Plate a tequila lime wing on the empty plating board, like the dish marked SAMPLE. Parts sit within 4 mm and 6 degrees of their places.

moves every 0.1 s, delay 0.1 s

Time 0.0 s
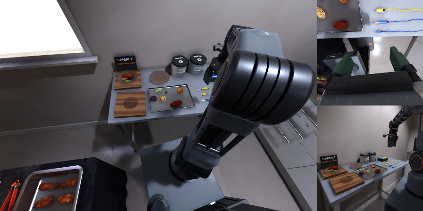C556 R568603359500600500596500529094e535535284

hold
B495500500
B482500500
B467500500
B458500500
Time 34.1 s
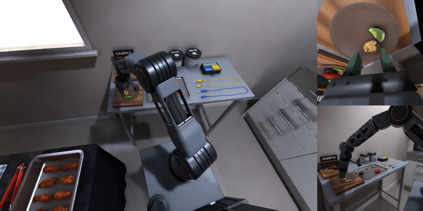C556 R446645383483598505461498408048e499557320

R551487511496487484500
R555494511496485483500
R556500512496485483500
R552506511496487485500
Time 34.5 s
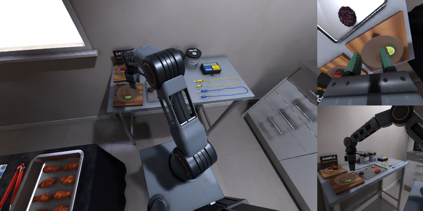C556 R468641388506600498481499402048e504557323

R544510510497490489500
R533512507498493492500
R520511504499496495500
R510508502
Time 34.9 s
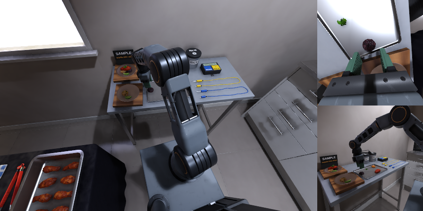C556 R485645392521598495494497400048e507558326

hold
hold
hold
hold
hold
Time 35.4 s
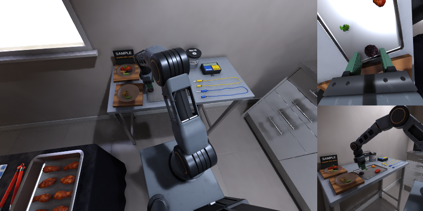C556 R487646392522597496494497400048e507558326

R500503500500500500503
R500506500
R501511500
R501514499
R501516499
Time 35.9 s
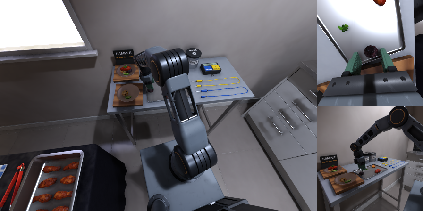C556 R487650392522597496494497400051e507560328

R500515499
R500512500
R500509500
R500506500
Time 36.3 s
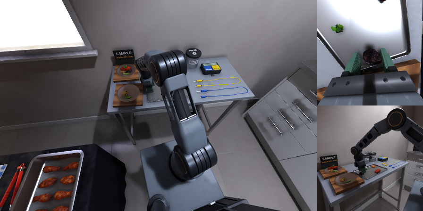C556 R487656392522597496494497400051e506562329

R500504500
R500502500
hold
hold
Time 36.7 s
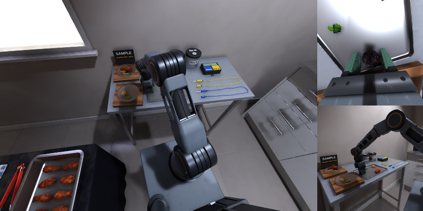C556 R487657392522597496494497400051e506563330

R500500500500500499497
hold
hold
hold
R500500500500500500497
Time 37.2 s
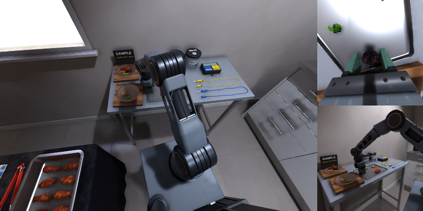C556 R487657392523597496494497400048e506563330

hold
R500500500500500500497
hold
R500500500500500500497
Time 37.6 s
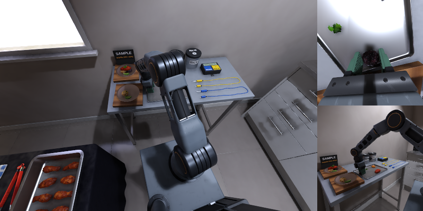C556 R487657392523597496494497400042e506563330

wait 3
R500498500
R500495500
R497489499500497501500
R492482497500494501500
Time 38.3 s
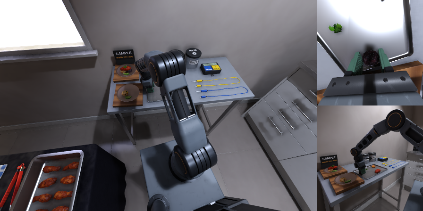C556 R487656392523597496495497400042e506562329

R484476495500489500500
R473474493500481499500
R463476491500475500500
R456481488499471500500
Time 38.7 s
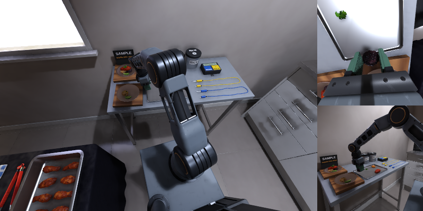C556 R477645389523597501518497402042e502557323

R456488488500472500500
R460496489500477500500
R469501491500485500500
R480504495500492500500
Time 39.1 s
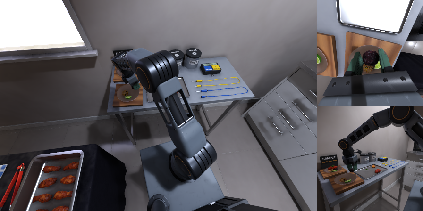C556 R459641384521597509553496415042e496558319

R490503497500496501500
R497501499
hold
hold
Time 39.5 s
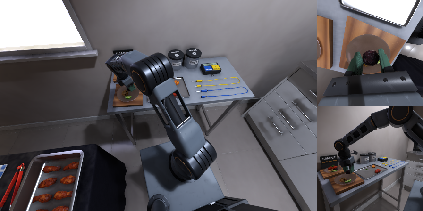C556 R455642383520597511558497419042e495559318

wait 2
R500503500
R501507500
R501511501
R501514501500501499500
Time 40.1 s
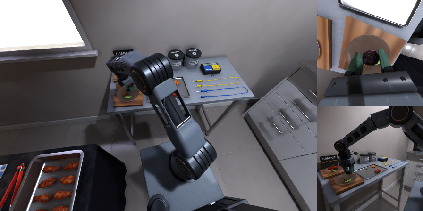C556 R456644383520597511558497418042e494560319

R501516500
R500515500
R500513500
R500510500
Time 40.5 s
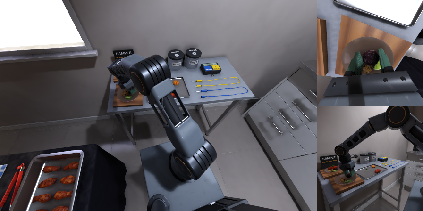C556 R456651383521597510557496418042e493562321

R500506500
R500504500
hold
hold
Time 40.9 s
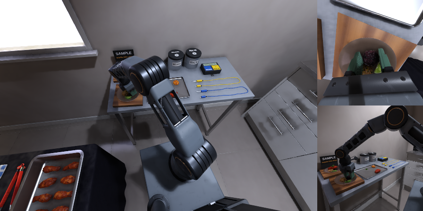C556 R456654383521597510557496418042e492563322

hold
R500500500499500500507
hold
hold
hold
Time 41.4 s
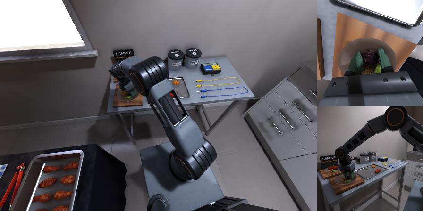C556 R456654383521597510557496418042e492563322

hold
hold
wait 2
R501499500
R501495500
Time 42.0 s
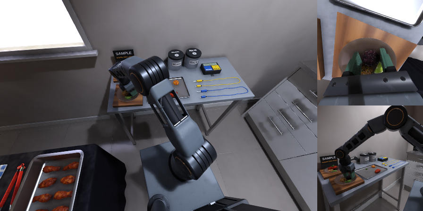C556 R456654383521597510557496418049e492563322

R502489500
R506483500500501501500
R516480499500503502500
R527479499500504503500
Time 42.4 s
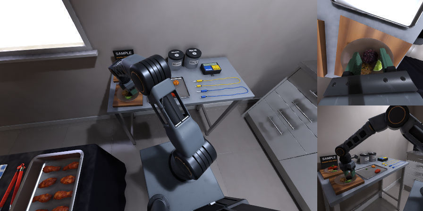C556 R458648383520598509556496417049e496559320

R537482499499506504500
R546486499498508504500
R551491498498509505500
R552495498498509505500
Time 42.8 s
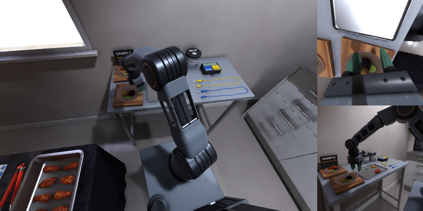C556 R475641383515599506548498412049e508550316

R552498498498510506500
R552500498498510506500
R553502498498509505500
R552506498499508504500
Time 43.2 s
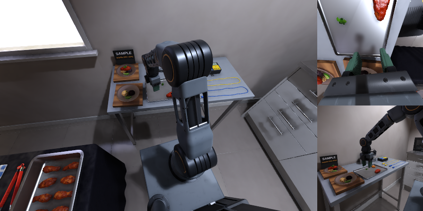C556 R499640382506600502534500406049e520545313

R548510498499507504500
R540512499499505503500
R530512500499503501500
R518511499
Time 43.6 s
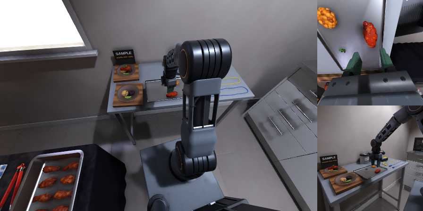C556 R518645381500600500525500403049e527545314

R509507499500501500500
hold
hold
hold
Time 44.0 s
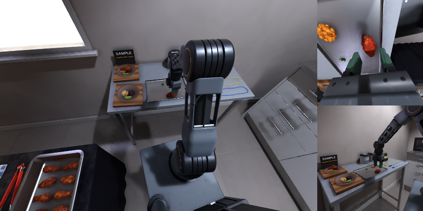C556 R522647381500600500524499403049e528545315

hold
hold
R500502501
R500505501
R500510501
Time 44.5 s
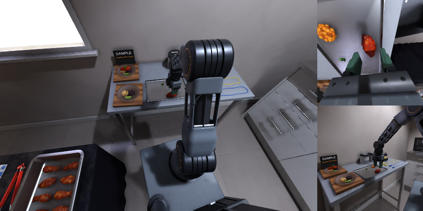C556 R522648381500600499524499403049e528546315

R499513501501501500500
R499513501
R500513501
R500512501
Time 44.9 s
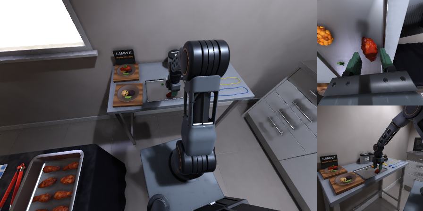C556 R522654382500600500523500403049e527548319

R500510501
R500507501
R500506501
R500505501
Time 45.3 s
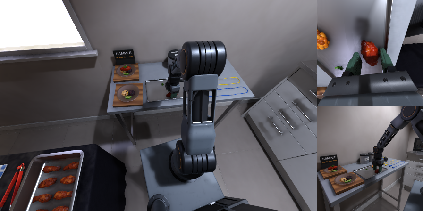C556 R522658382500600500523500403049e527549321

R500503501
R500501500
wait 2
R500500500500500500497
hold
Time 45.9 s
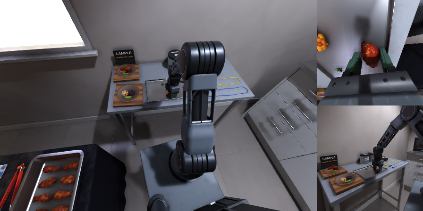C556 R522659382500600500523500403049e527550322

hold
hold
hold
R500500500500500500497
hold
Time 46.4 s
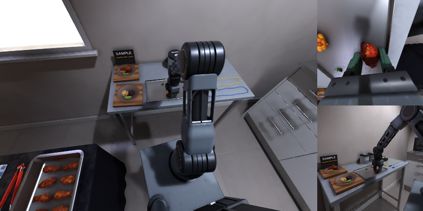C556 R522659382500600500523500403043e527550322

R500500500500500500497
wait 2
R500499500
R500497500
R499493500
R495486500
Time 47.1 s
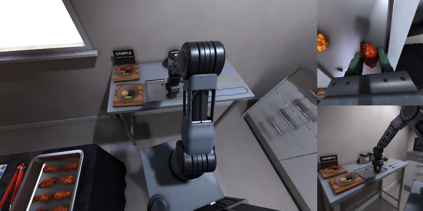C556 R522658382500600500523500403042e527549321

R490481500500501500500
R480478500500502500500
R470477500500502500500
R461478501500503500500
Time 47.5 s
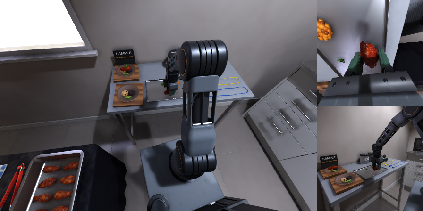C556 R515649382500600500522500402042e524546316

R456482500500504500500
R453485500500504500500
R452487500500504500500
R452489500500504501500
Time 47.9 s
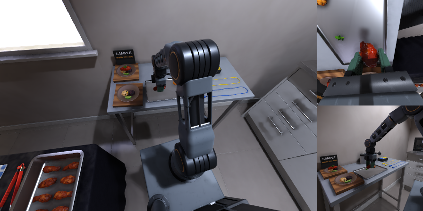C556 R495641382501600500516500401042e517546314

R452490500500504501500
R451492501500504500500
R450493501500504500500
R451496500500504501500
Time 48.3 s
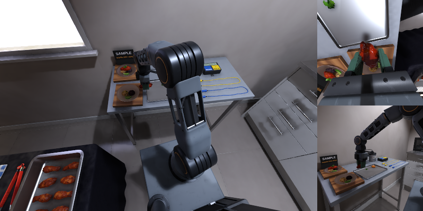C556 R473637382501600500509500400042e508550316

R453499500500503501500
R458504500500502500500
R465507500500502500500
R477507500
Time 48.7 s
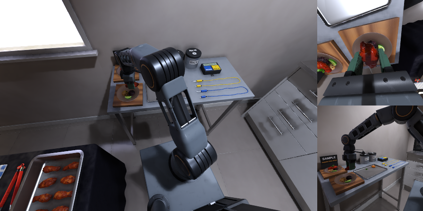C556 R454638382501600500505500400042e498557319

R487506500
R495504500
hold
hold
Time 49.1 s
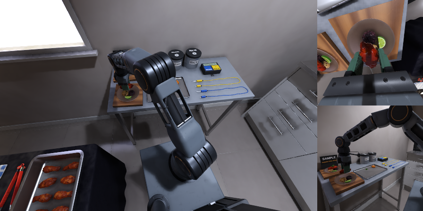C556 R448640382501600500504500400042e496559320

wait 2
R500502500
R500506501500501501500
R499511501500502501500
R500514500500502500500
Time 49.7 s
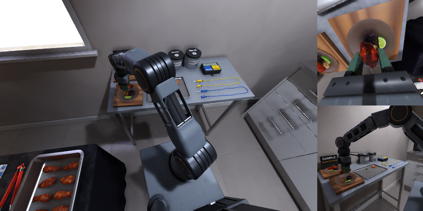C556 R448642382500600500503500400042e496559321

R500515500
R500514500500501500500
R500512500
R500510500
